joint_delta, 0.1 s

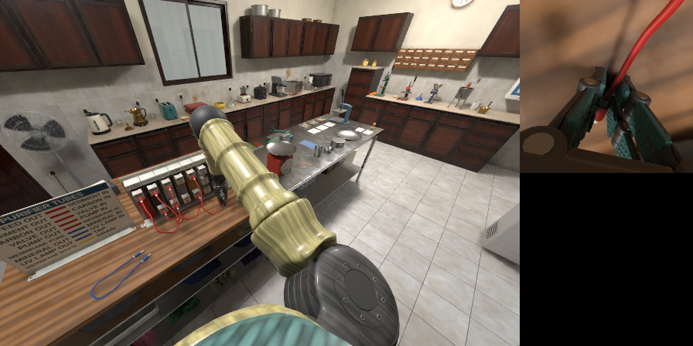R joints 108 19 -16 77 19 -31 14, 767 -573 20, 0 0 -100, 81 59 0, 13. Torso joints 825. Base. Head -54 36. Camera 102 -71 845, 48 -65 -59, -81 -59 0

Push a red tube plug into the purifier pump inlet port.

R500500500500500500500487
